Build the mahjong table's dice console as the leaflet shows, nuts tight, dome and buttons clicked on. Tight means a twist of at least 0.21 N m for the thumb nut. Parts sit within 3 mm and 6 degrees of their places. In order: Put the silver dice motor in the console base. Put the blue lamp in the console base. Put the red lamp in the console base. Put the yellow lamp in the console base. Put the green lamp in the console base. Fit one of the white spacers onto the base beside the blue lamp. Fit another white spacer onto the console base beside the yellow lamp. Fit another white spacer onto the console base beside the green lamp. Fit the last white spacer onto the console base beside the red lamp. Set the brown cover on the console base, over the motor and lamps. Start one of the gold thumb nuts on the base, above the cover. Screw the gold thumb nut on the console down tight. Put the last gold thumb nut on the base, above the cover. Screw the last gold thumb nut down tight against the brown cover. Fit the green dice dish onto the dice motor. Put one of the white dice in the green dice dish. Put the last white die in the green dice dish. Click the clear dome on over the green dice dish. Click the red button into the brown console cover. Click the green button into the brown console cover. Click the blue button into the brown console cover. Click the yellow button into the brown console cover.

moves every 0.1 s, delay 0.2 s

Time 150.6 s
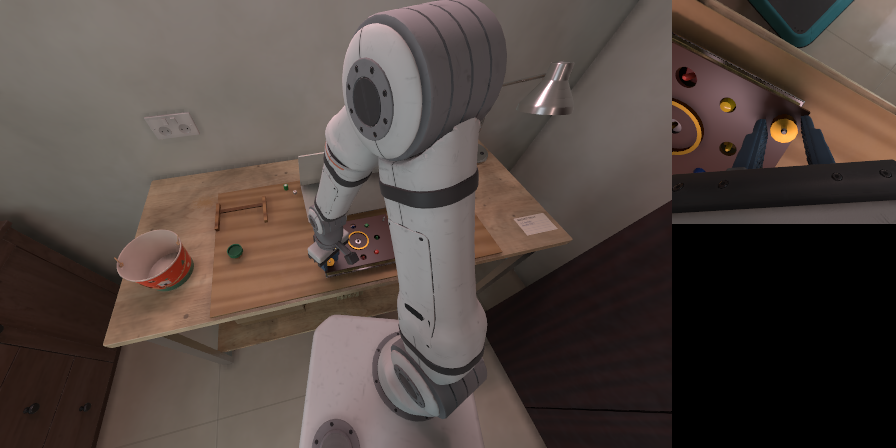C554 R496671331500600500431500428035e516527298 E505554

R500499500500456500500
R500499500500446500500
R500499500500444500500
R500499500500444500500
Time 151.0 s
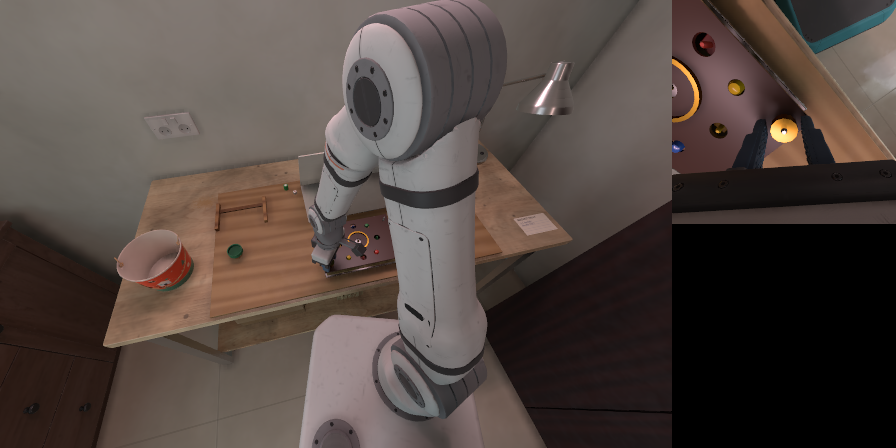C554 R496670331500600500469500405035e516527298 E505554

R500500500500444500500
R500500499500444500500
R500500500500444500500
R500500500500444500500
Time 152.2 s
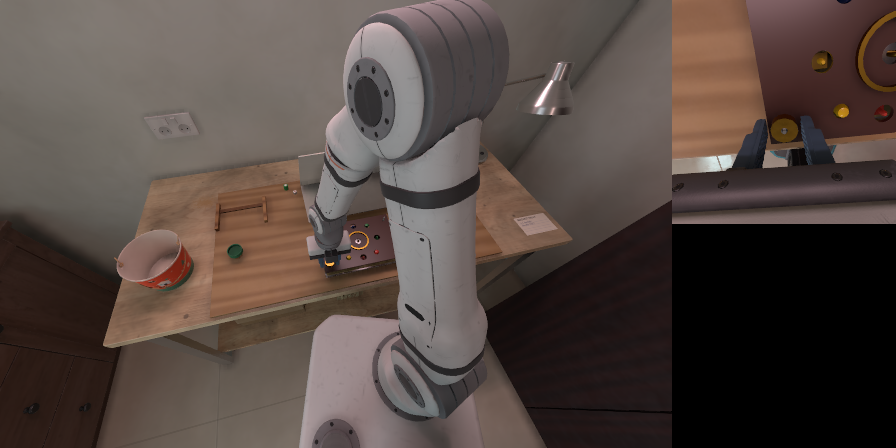C554 R496670331500600500598500520035e516527298 E505554

hold
hold
hold
R500500500
hold
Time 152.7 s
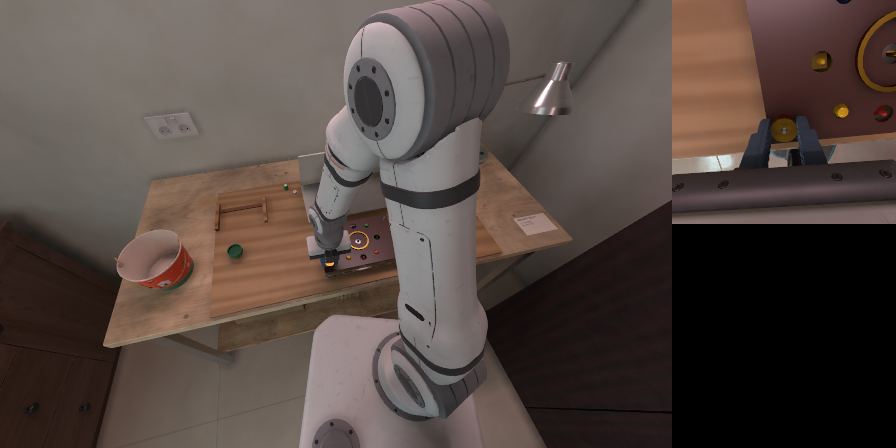C554 R496670331500600500598500520025e516527298 E505554

R500500500500504500500
R500500500500522500500
R500500500500542500500
R500500500500551500500
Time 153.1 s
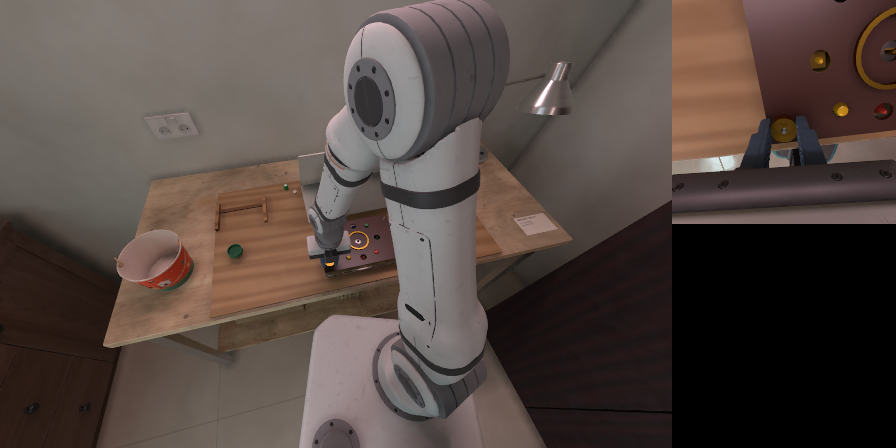C554 R496670331500600500599500513025e516527298 E505554

R500500500500553500500
R500500500500553500500
R500500500500553500500
R500500500500553500500
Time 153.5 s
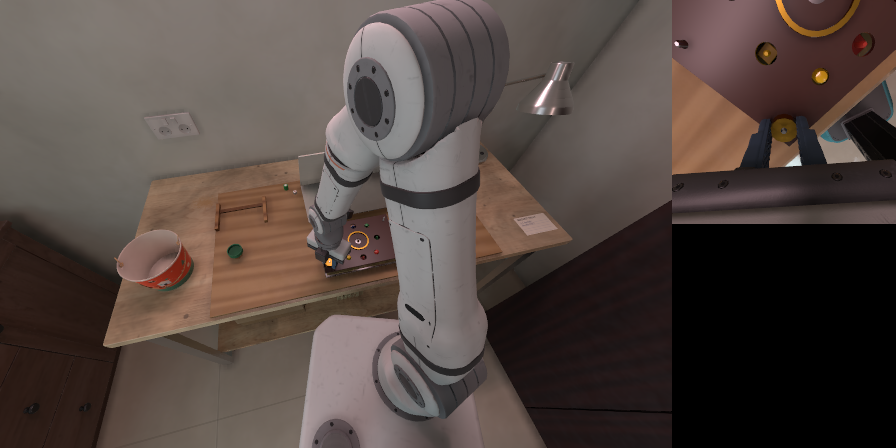C554 R496670331500600500581500441025e516527298 E505554

R500500500500553500500
R500500500500553500500
R500500500500552500500
R500500500500541500500
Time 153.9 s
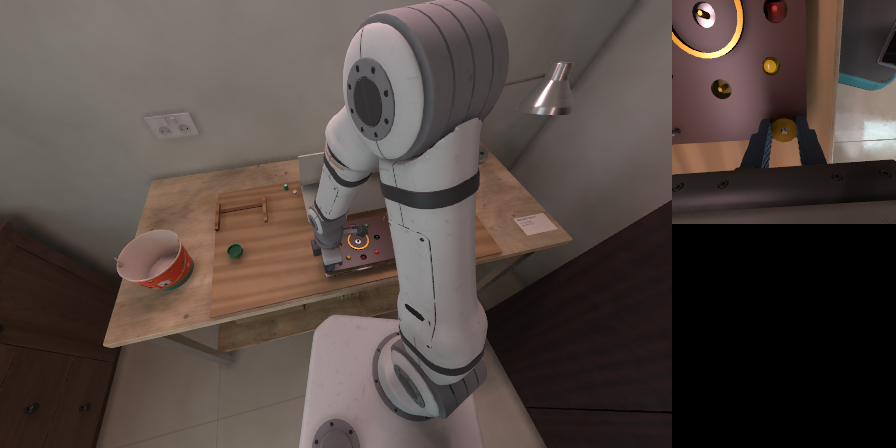C554 R496670331500600500515500401025e516527298 E505554

R500500500500529500500
R500500500500516500500
hold
hold
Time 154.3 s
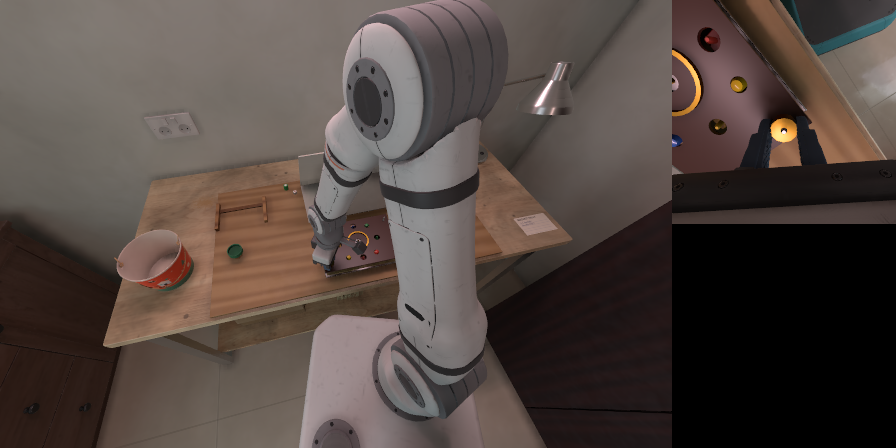C554 R496670331500600500465500406025e516527298 E505554

R500500500500502500517
hold
hold
hold
hold
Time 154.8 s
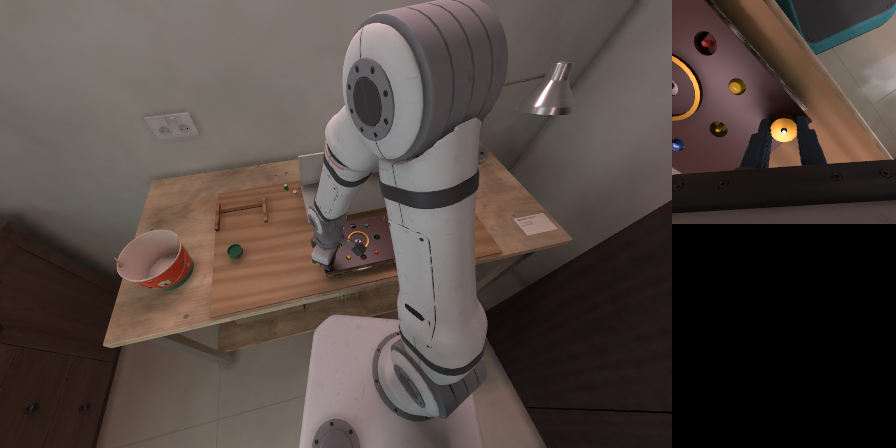C554 R496670331501600500461500408025e516527298 E505554

hold
R500498500
R501487500500498500500
R504476503500495500500
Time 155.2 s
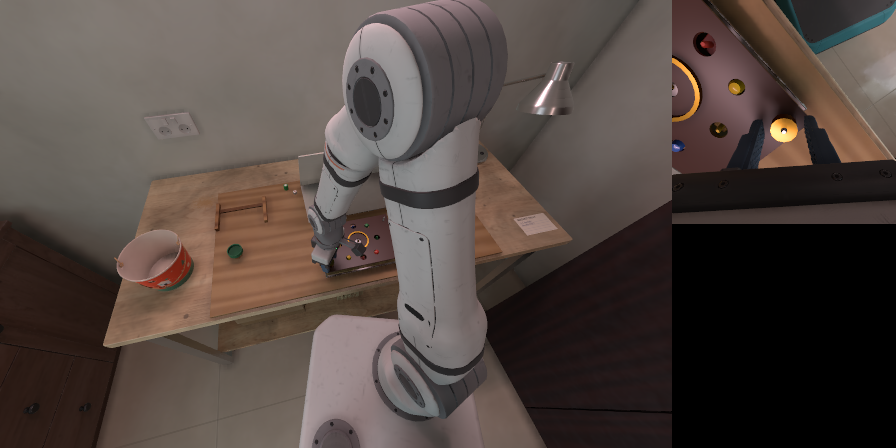C554 R496670331500600500459500409042e516527298 E505554

R515473514500489499500
R526478526499483497500
R535486533499476496500
R539492535499471496500
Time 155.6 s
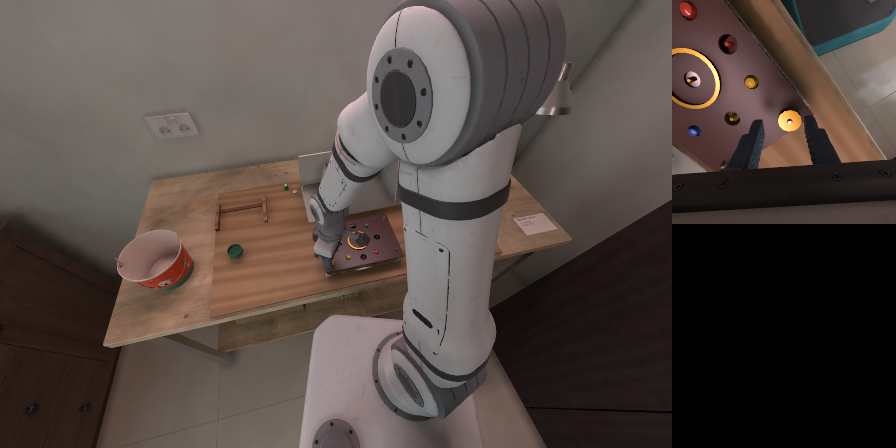C554 R499662334501600500468500405042e522523292 E505554

R542497535500467495500
R543500535501465494500
R543501534502463494500
R543502532503462494500
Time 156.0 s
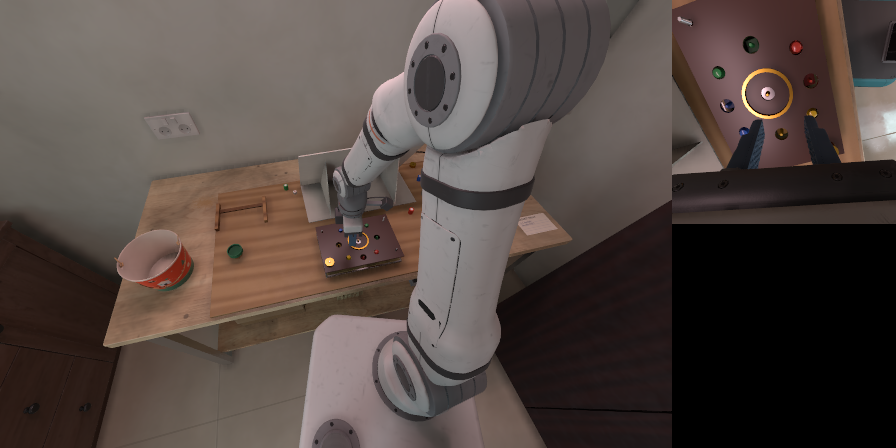C554 R513658346506600500502500400042e528523296 E505554

R543502531503462495500
R542503529504462495500
R542503529505462495500
R541503529505462496500
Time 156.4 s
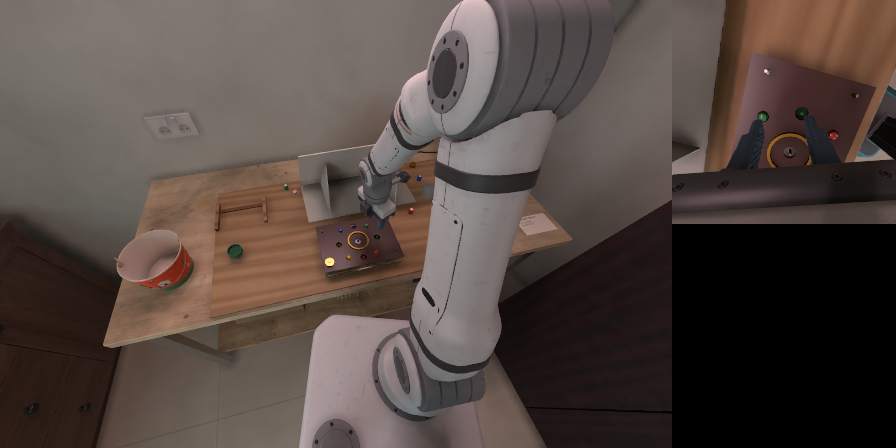C554 R534658362511599509560500420042e534525302 E505554

R537503526504467497500
R533503523504471498500
R531503522504473499500
R531503523504475499500
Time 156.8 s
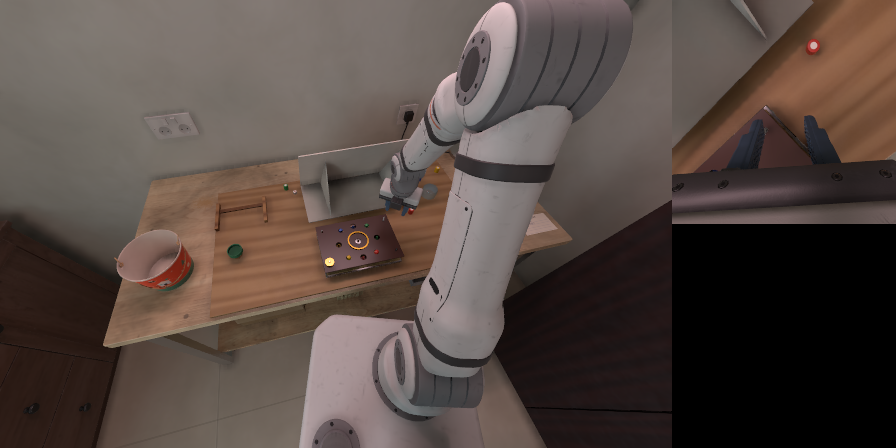C554 R551660374508597521593500463042e543527306 E505554

R531503524504475499500
R532504527504475499500
R535504531504474500500
R536505536504474500500
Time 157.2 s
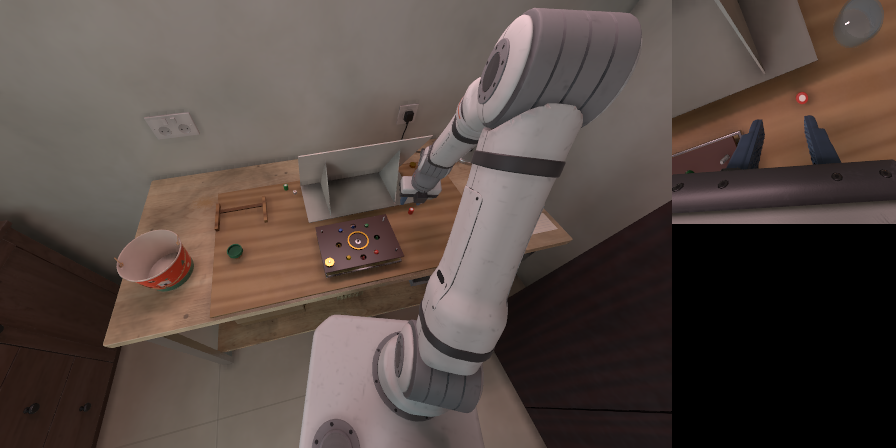C554 R565661384499596528600500501042e552531311 E505554

R534505540504476501500
R528505543503479501500
R523506546503481500500
R516506548502484500500
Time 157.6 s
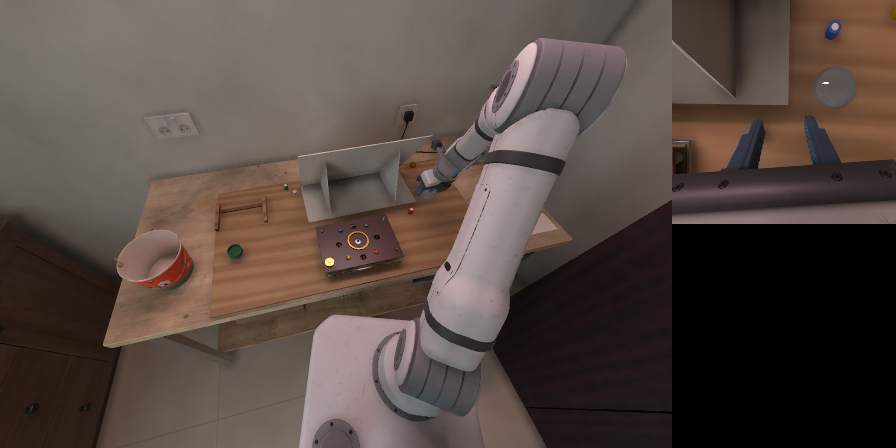C554 R580663399487594530593500537042e564541321 E505554

R510505550502486501500
R504505552502488501500
R499505553502489501500
R495505553502491501500
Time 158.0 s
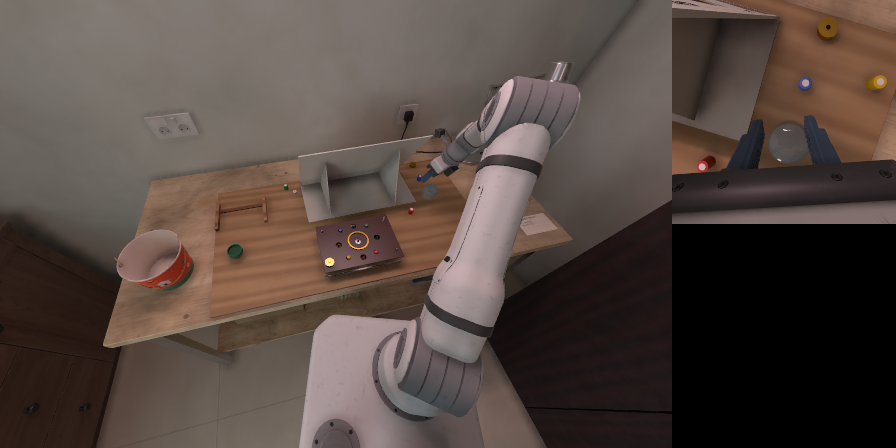C554 R588666420478593529580500559042e571556334 E505554

R492505553502492501500
R490504546501494500500
R491503535501496500500
R493501522
